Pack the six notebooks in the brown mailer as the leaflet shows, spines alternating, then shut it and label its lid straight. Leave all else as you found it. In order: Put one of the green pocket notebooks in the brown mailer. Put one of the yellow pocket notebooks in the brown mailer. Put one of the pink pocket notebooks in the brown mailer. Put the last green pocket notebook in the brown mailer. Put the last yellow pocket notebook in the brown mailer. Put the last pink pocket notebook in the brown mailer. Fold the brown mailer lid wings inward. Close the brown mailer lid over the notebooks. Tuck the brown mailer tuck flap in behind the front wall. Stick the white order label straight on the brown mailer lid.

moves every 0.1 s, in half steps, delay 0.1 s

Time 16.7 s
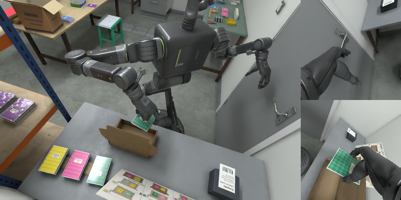C553 R513659339498600494589499453083t515498625i524596626m506596625r490542557l478542551e429625392 L682663418500600500463500593096t515512623i521394624m504394625r487393622l472396602e655667494

R487626499501484498500e499486508
R472620493503490499500e496470499
R469602492502494501500e498468488
R477576493e500476483
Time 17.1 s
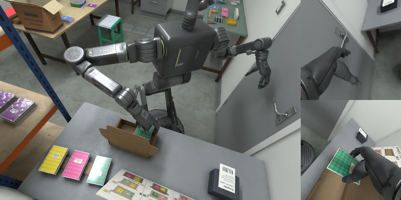C553 R512684339499600494594499467083t515498625i524596626m506596625r490542557l478542551e428622392 L682663418500600500463500593096t515512623i521394624m504394625r487393622l472396602e655667494

R487542495e501484487
R494518498500500500500
hold
hold
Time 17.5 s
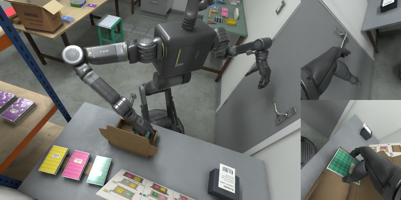C553 R509695338499600494595499468083t515498625i524596626m506596625r490542557l478542551e428618389 L682664418500600500463500593096t515512623i521394624m504394625r487393622l472396602e655667494

hold
R496514488
R492532477
R489550474
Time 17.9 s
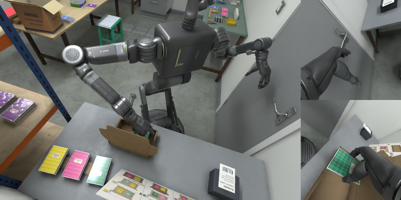C553 R508696337499600494595499468083t515498625i524596626m506596625r490542557l478542551e429618388 L682663418500600500463500593096t515512623i521394624m504394625r487393622l472396602e655667494

R491560475
R495560485
R499554491
R500540496
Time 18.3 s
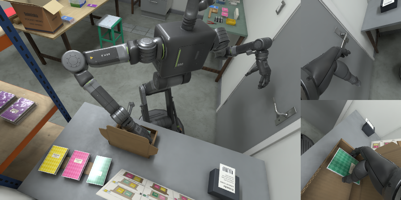C553 R506708333499600495595499468083t515498625i524596626m506596625r490542557l478542551e432617379 L682663418500600500463500593096t515512623i521394624m504394625r487393622l472396602e655667494

R500528500t501513501i500493501m500493500r500501499
R500514500t500504500i500498500m500498500r500500499
Rt500499500i500501500m500501500r500499500
Rt500499500i500502500m500502500r500500501
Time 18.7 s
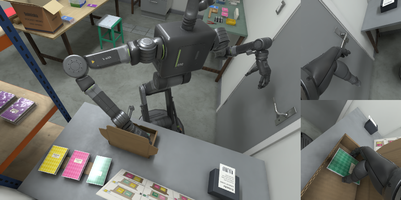C553 R506715333499600494595499468084t515497624i524596626m506596625r490543556l478542551e434618374 L682663418500600500463500593096t515512623i521394624m504394625r487393622l472396602e655667494

Rt500499500i500502500m500502500
Rt500498500i500502500m500502500
Rt500497500i500503500m500504500r500499502l500499501
Rt500497500r500500503l501497503
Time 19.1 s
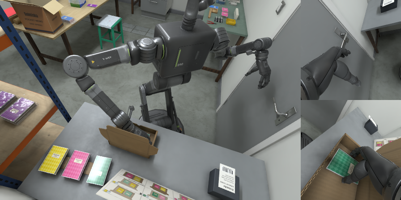C553 R506715333499600494595499468088t515495624i524599626m506599625r490543557l478542551e434618374 L682663418500600500463500593096t515512623i521394624m504394625r487393622l472396602e655667494

Rt500498500r500498506l501498505
Rr500499504l500499503
Rr500500503l500500502
Rr500500502l500500502
